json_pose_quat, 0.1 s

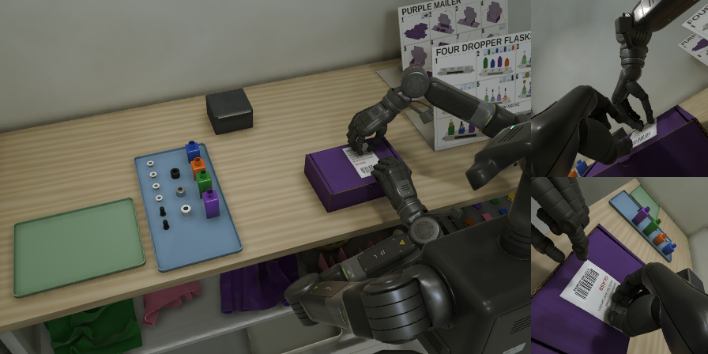R 559 -37 890, 4 1 -100, 3 100 1, 14, tips 15 33 125, 21 62 125, 4 61 125, -12 62 122, -28 64 109. L 454 -23 913, 85 -2 -53, -53 2 -85, 14, tips 15 -27 124, 15 -67 125, 6 -43 74, -10 -40 66, -21 -40 60. Base. Camera -247 601 1838, 62 -27 -73, -38 -93 2
{"right": {"position": [0.559, -0.037, 0.890], "rotation": [0.022, 0.014, 1.000, 0.005], "gripper": 0.014, "thumb": [0.015, 0.033, 0.125], "index": [0.021, 0.062, 0.125], "middle": [0.004, 0.061, 0.125], "ring": [-0.012, 0.062, 0.122], "little": [-0.028, 0.064, 0.109]}, "left": {"position": [0.454, -0.023, 0.913], "rotation": [0.340, -0.610, 0.627, -0.346], "gripper": 0.014, "thumb": [0.015, -0.027, 0.124], "index": [0.015, -0.067, 0.125], "middle": [0.006, -0.043, 0.074], "ring": [-0.010, -0.040, 0.066], "little": [-0.021, -0.040, 0.060]}, "base": [0.000, 0.000, 0.000]}

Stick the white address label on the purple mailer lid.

{"right": {"position": [0.559, -0.038, 0.874], "rotation": [0.018, 0.013, 1.000, 0.001], "gripper": 0.021, "thumb": [0.015, 0.030, 0.126], "index": [0.022, 0.069, 0.127], "middle": [0.004, 0.061, 0.126]}, "left": {"position": [0.455, -0.023, 0.912], "rotation": [0.339, -0.610, 0.627, -0.346], "gripper": 0.013, "middle": [0.006, -0.044, 0.074]}}
